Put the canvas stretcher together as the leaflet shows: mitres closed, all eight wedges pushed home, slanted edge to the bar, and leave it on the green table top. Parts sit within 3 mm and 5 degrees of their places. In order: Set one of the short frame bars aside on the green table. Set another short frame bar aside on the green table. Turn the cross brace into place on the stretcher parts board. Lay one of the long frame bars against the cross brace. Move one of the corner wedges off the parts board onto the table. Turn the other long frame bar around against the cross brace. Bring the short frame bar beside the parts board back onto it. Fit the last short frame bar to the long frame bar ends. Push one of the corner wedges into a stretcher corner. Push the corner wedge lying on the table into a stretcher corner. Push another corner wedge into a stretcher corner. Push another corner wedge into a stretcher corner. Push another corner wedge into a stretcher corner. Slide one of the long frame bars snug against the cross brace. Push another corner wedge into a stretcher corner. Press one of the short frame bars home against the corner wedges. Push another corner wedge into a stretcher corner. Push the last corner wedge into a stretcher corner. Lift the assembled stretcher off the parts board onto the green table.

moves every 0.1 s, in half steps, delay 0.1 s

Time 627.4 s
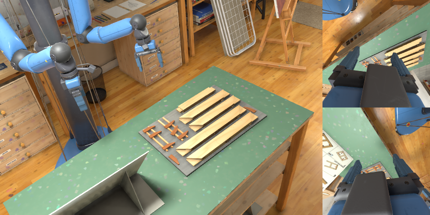C541 R395698493509599495473507596094e328668538 L463714567513598485599486498094e384677604

hold
B502501501
B505504505
B510509510
B516514514
B522518519
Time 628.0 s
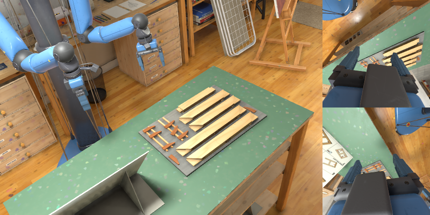C541 R400698492510599495471507595094e332668536 L467713568514598486599486500094e386677603

B525521523
B528525526
B531527528
B534529531
B535530533
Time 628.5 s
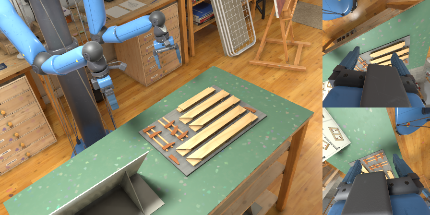C541 R430698489510599496462507592094e355668527 L488714571515598487599486510094e403677599

B536531533
B535531533
B535531532
B533529530
B531527528
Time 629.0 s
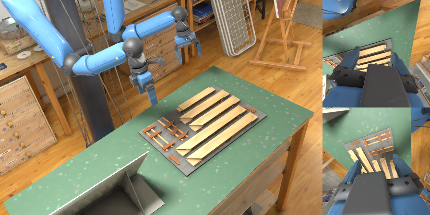C541 R467698490510599498451507587094e387668518 L515714579516598489597486522094e426677596

B528524526
B524520523
B520517519
B515513514
B510508509
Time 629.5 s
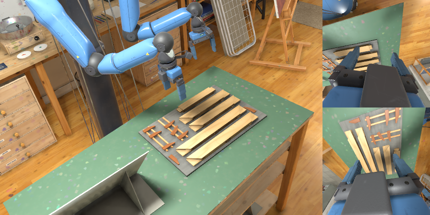C541 R492698494510600498443507582094e412668515 L532714587517598491594487531094e443677595

B505504504
hold
hold
hold
hold
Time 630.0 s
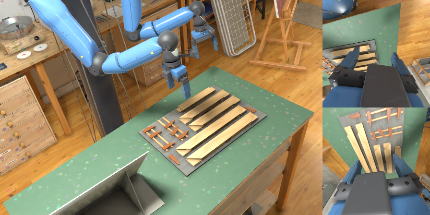C541 R495698495510599498442507581094e416668514 L533714588517598491594486532094e446677595

hold
hold
R500504500 L500504500
R498516500e500516500 L498516500e500516500
R498530500e500534500 L498530500e500534500
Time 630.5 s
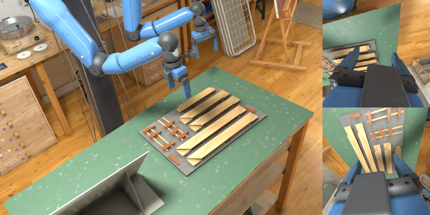C541 R495699495510599498442507581094e416668514 L534715588517598491594486532094e446677595

R498540500e500542500 L500540500e500542500
R500550500e498542502 L502550500e498540500
R502550500e498542502 L502550500e498540500
R502542500e500540500 L500542500e498540500
R500536500e500540500 L498536500e500540500
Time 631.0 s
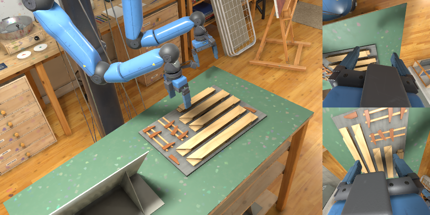C541 R495712495510599498442507581094e416678514 L534728588517598491594486532094e446688595

R498536500e500540500 L498536500e500540500
R498540500e500540500 L498540500e500540500
R500540500e500540500 L500540500e500540500
R500540500e500540500 L500540500e500540500
R500538500e500540500 L500538500e500540500
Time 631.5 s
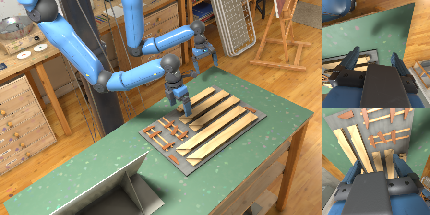C541 R495723495510599498442507581094e416690514 L533739588517598491594486532094e446699595

R500532500e502538500 L500532502e502540500
R500522500e504534499 L500522502e504538501
L500510500
hold
hold
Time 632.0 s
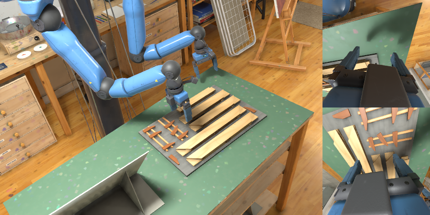C541 R495729494510599498442507581094e416699514 L534745588517598491594486532094e446708595

hold
hold
R460506470497516496500 L496484483507534495500
R419512439491530491500 L492470467513568490500
R405512429492534487500 L489472460516580488500
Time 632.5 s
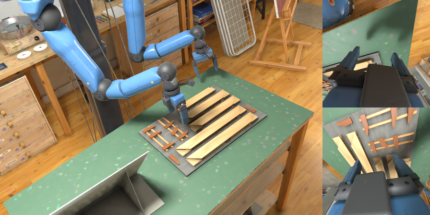C541 R489730490512599495449510586094e413700514 L533743585518598491598483514094e446708596

R405512427492536487500 L489478460516582486500
R405512427492536487500 L489480460516584486500
R408512429492536485500 L491482460516584486500
R408512429492536485500 L493484459516584486500
R408512429494534485500 L491484459516582486500
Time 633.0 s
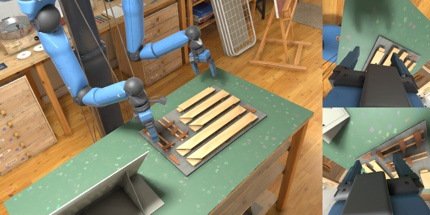C541 R463733470522596482483522596094e389707517 L530737574524597490573475437094e444708598

R408512429494534483500 L491482459516582484500
R407510429494534483500 L491482459517582482500
R407510429494532481500 L491480459517582482500
R407512427497532479500 L491480459517582480500
R407512427497534479500 L492482457515580478500
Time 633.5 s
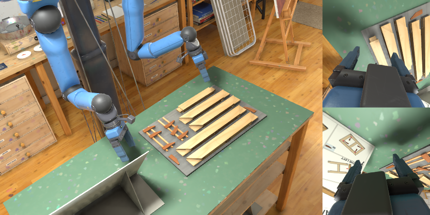C541 R437736450531590470518525595094e374709527 L528731562530594484501483401094e443707601

R408510429497532479500 L492482457515580478500
R409510427497532479500 L491482459516580474500
R407512427499532478500 L492482457516578472500
R405510427499530476500 L490480456516576470500
R405510427499530476500 L492478457516576468500
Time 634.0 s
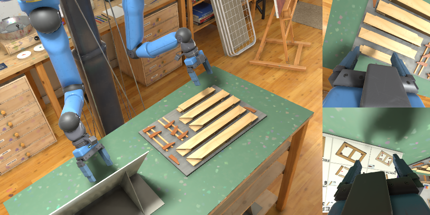C541 R411739430539582458551518584094e374708532 L526726550536589473430507429094e443707604

R407512427499528476500 L492480457517576464500
R410518430499528476500 L492480457517574462500
R416536434501526476500 L492480457517570460500
R425550444501522478500 L491482459517564460500
R454534466500512488500 L495488475509540475500
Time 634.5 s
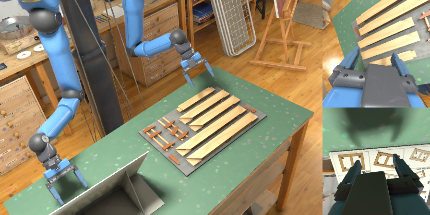C541 R386746412546572448573502568094e375709522 L523721538543581459411544493094e442706607

L499496492503514492500
hold
R502500500 L502500502
hold
hold
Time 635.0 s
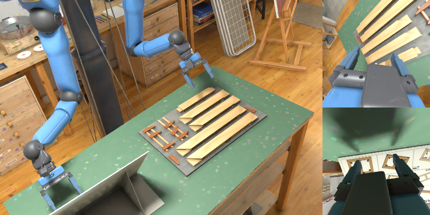C541 R383749409546571446575500566094e374708518 L523720536544579457414551505094e442706608

hold
hold
R509514491
R517530482
R517530480
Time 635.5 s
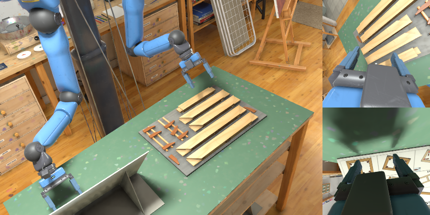C541 R384751408546571447575500566094e374708517 L523720536544579457414550505094e442706608

R515522482
R514512486
R512502487
R512498487
R512500487
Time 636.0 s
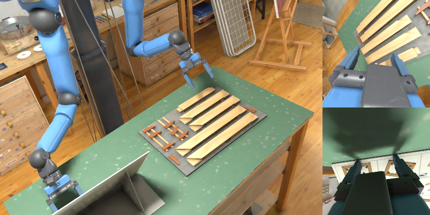C541 R388755403546571446576500566094e374708513 L523720536544579457414550505094e442706608

R507500493
hold
hold
R505500493
R512500487
R514500484
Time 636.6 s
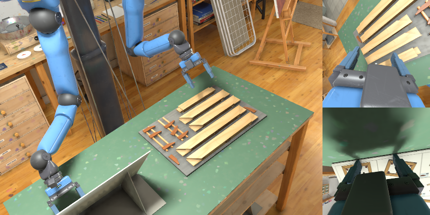C541 R389755401546571446576501565094e374708512 L523720536544579457414550505094e442706608

R514500484
R512500485
R512500485
R514500486
R512500485
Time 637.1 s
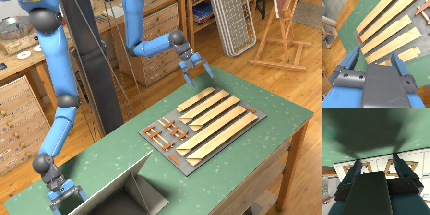C541 R393755397546571446575500566094e374707507 L523720536544579457414550505094e442706608

R507500491
hold
hold
hold
hold
R486482516 L518516456493488509500
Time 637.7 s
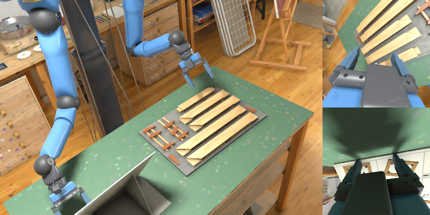C541 R395755395546571446575500566094e374707506 L523720536544579457414550505094e442706608

R471462533 L534534412487476519500
R462438541 L542540397487474520500
R461418547 L542538399487472520500
R469418552499492504500 L539536400485472522500
R484430556496482512500 L537536400485472520500
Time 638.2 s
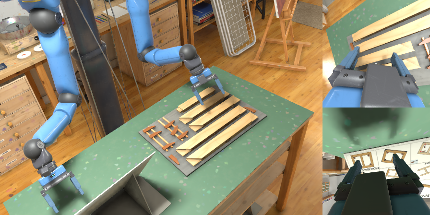C541 R386740405546571447575501566094e374708514 L533729512540581458408535480094e457709595

R516456559489464523500 L538536398487472520500
R548480561484444532500 L540538398487472520500
R564490563481434534500 L542538399487472520500
R568492564481432534500 L542538399487472520500
R566492565482430530500 L540536398487472520500
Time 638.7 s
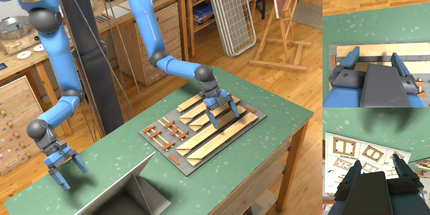C541 R396731422548577458535526590094e375709522 L544740484535584458413513452094e474705574

R564492565480430528500 L535534406489474519500
R564492565479428523500 L520520444494484511500
R564490565479426521500 L506504483497494504500
R564488567480428517500
R566488567478428515500
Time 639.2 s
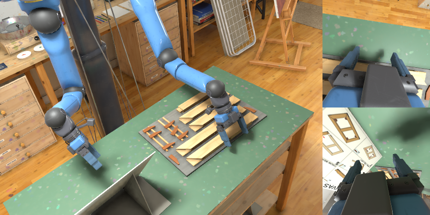C541 R414729440551583476465545582094e375709528 L550746468533585459421501439094e484696557

R566490565478426511500
R564490565479424509500
R564490563477426505500
R566490563478426501500
R566488567478424499500
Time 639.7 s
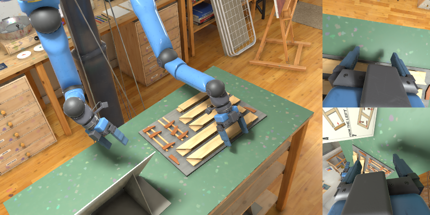C541 R431726458553585494420552528094e374709529 L550746468533585458421500439094e484696558

R564486567476426497500
R564488565477426493500
R564488563477426491500
R566488563476426487500
R564488565476428483500
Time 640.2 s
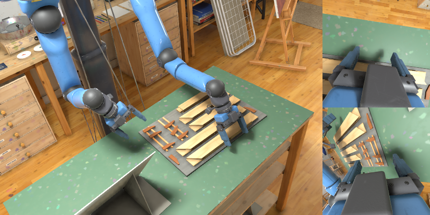C541 R449723476554583513427554458094e375709526 L550746468533585458421500439094e484696558

R564486565476428481500
R561486560478434481500
R537492537488460486500
R513496512497486494500
R502498500
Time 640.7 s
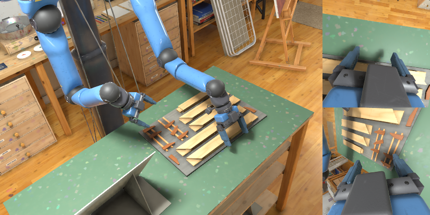C541 R463720490555579528468550420094e378709523 L550746468533585458421500439094e484696558

hold
hold
hold
L497522504
L495544507
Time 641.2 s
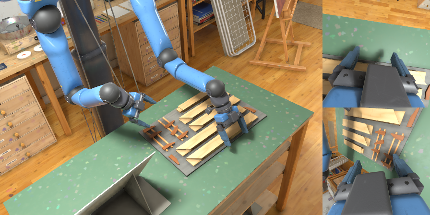C541 R463720489555579528468551420094e378709522 L550746468533585458421500439094e484696558

L493548509
L491540509
L488526515
L483510522500500502500
L473502535
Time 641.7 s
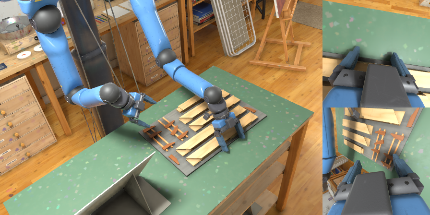C541 R463720489555579528468551420094e378709522 L548756471533585458421500439094e483698560

L461504549
L456506557
L456506557
L456508559
L456508557
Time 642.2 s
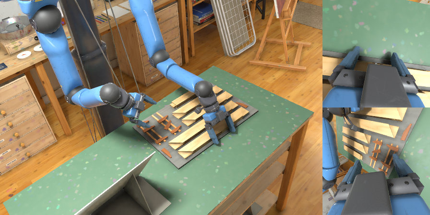C541 R463720489555579528468551420094e378709522 L539756482533584457421500439094e474704572

L458508555
L458510555
L456510557
L458510555
L473510539
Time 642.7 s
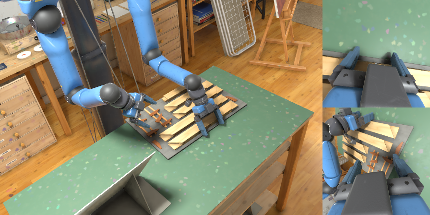C541 R463720489555579528468551420094e378709522 L528755496533584457421500439094e464708585

hold
hold
hold
L498500502
L502484498
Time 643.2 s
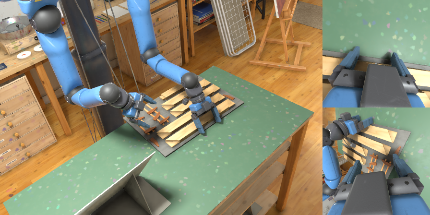C541 R463720489555579528468551420094e378709522 L527755498533584457421500439094e462708589

L505458495
L505440495
L503460496
L502486498
hold
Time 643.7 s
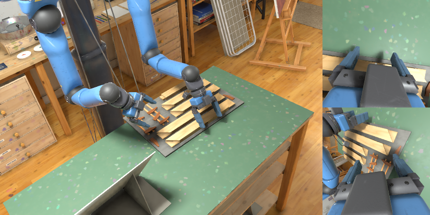C541 R463720489555579528468551420094e378709522 L527746497532585458421500439094e463708587

L500500500
hold
B499503500
B498509499
B497516497
B496522496
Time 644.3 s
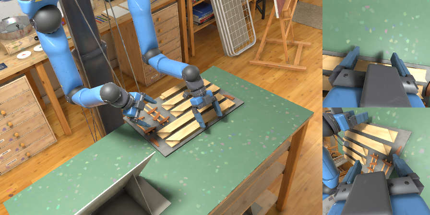C541 R463720490555579528468551420094e379709524 L528746498532585458421500439094e464708588

B494528496
B493534495
B492538494
B492542494
B491546493
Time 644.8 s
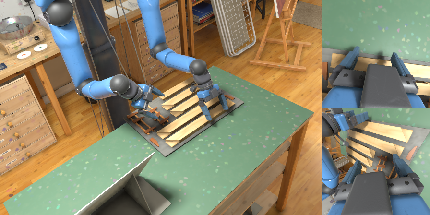C541 R473720503556579527467551421094e389709538 L537746509531585458420500440094e475708600

B490549492
B490551492
B490552492
B489553492
B489553492
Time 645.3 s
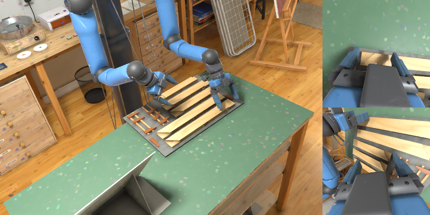C541 R488720523556579525464551421094e405709560 L553746527530585457418500443094e493708620

B490552492
B490550493
B490547493
B491544493
B492540494
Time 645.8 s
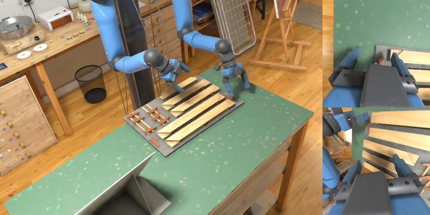C541 R505720543557579523462551423094e423709583 L570746546528585456416500445094e513708640

B493536495
B494531495
B495525496
B496519497
B498513498
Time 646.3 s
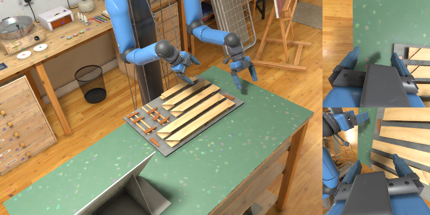C541 R516720557557579522460550423094e435709598 L581746558528585455415499447094e526708653

B499507499
hold
hold
hold
hold
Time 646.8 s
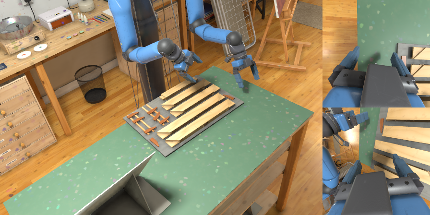C541 R518720559558579522460551424094e437709600 L583746560527585455415500447094e529708655

hold
R462510471490498499500 L465484491503478508462
R421522441478498499500 L426472480508456517500
R406526431474498499500 L404480475510444517500
R407528429474496499500 L398494474510438517500
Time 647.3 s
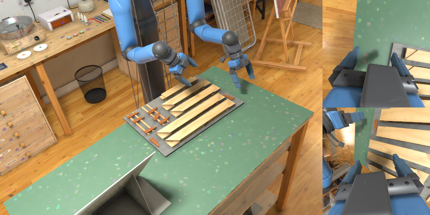C541 R510723552558580516461545419094e435709603 L575743558529588462425496434094e528708652

R408528429476496499500 L398500474510438515500
R410528432476498501500 L400502475509438511500
R410526432474498501500 L400502475507436507500
R410526432474498501500 L398500474507434505500
R408526431473498503500 L398498474508434501500
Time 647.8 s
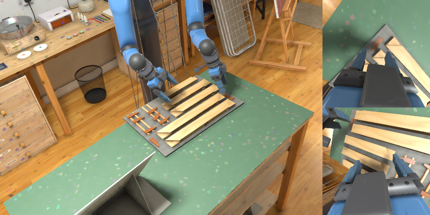C541 R484730533559581499465525410094e434709608 L547743551534593489477497403056e525704635

R407526429473498503500 L398498474506436497500
R407526429473498503500 L398498474505436495500
R414524436475498503500 L400500475505438491500
R449514461486498502500 L412504476506444489500
R484504486 L426508480504452488500
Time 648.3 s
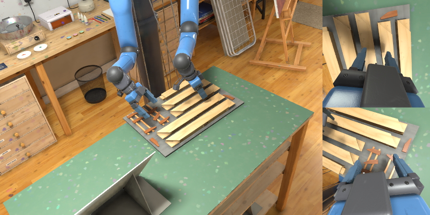C541 R459737515559579481467502406094e435709603 L519743544537591517538502407056e513691612

L441508486501464490500
L470502496501482496500
L494500501
hold
hold
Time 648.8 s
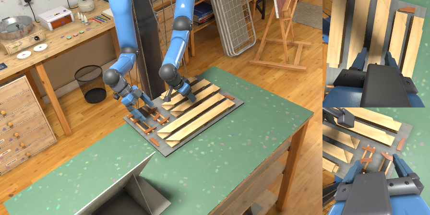C541 R457738513558579480467500406094e435709602 L507744541537588529561500421056e506679599

hold
hold
L502516502
L505532505
L507534505
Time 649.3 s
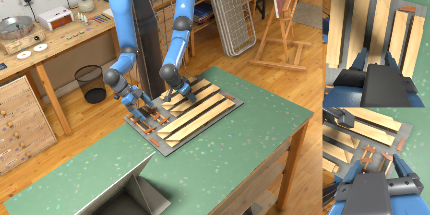C541 R457738513558579480467500406094e435709602 L507745541537588529561500421056e506679600

R500498500 L508528503
L506528503498500500500
L506526503
L504514503
hold
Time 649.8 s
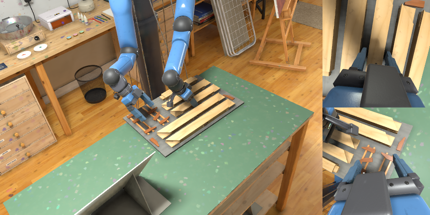C541 R457738513558579480467500406094e435709602 L509754542537588529561500421056e506679599

L500500500
hold
L500500502500500500460
L500500500500500500460
L500500500500500500460
L500498500
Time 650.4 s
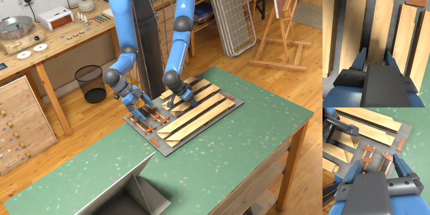C541 R457738513558579480467500406094e435709602 L509755542537588528561500421056e506679599

hold
hold
hold
L500500500500500500460
L500500500500500500490
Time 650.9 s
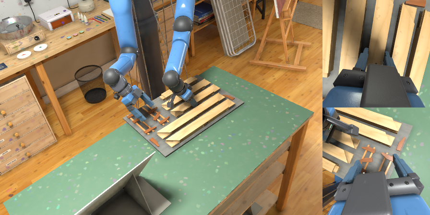C541 R457738513558579480467500406094e435709602 L509755542537588528561500421045e506679599

L500500500500500500490
L500500500500500500490
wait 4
L504466499500504500500
L518438498500512500500
L559454498500540500500
L601482497502568498500
